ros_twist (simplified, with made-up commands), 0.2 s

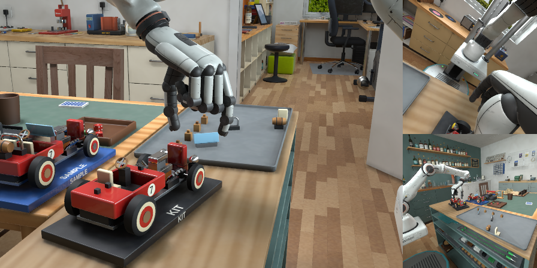R 579 21 893, -4 2 -100, -99 11 4, 55, tips 21 14 177, 21 119 178, 9 62 106, -14 57 94, -30 56 84. Base. Camera 317 824 1137, 29 -91 -30, -95 -31 1

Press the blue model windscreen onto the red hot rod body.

twist: {linear: {x: 0.061, y: -0.251, z: 0.001}, angular: {x: 0.00, y: -0.04, z: 0.68}}
gripper: {position: 0.055}
thumb: {thumb_x: 0.000, thumb_y: 0.000, thumb_z: 0.000}
index: {index_x: 0.000, index_y: 0.000, index_z: 0.000}
middle: {middle_x: 0.000, middle_y: 0.000, middle_z: 0.000}
ring: {ring_x: 0.000, ring_y: 0.000, ring_z: 0.000}
little: {little_x: 0.000, little_y: 0.000, little_z: 0.000}
cmd_vel: {linear: {x: 0.000, y: 0.000}, angular: {z: 0.00}}
